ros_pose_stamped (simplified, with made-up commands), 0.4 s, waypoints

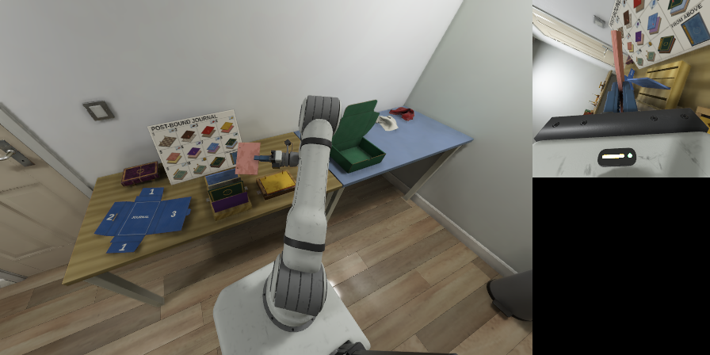R 599 -141 203, 56 82 -7, 40 -35 -85, 5. Base. Camera -4 113 758, 61 -31 -73, -45 -89 0
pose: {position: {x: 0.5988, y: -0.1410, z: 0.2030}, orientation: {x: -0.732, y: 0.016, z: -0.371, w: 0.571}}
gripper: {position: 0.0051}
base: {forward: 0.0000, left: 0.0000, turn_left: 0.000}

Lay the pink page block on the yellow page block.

pose: {position: {x: 0.5545, y: -0.1786, z: 0.1618}, orientation: {x: -0.614, y: 0.284, z: -0.445, w: 0.587}}
gripper: {position: 0.0045}
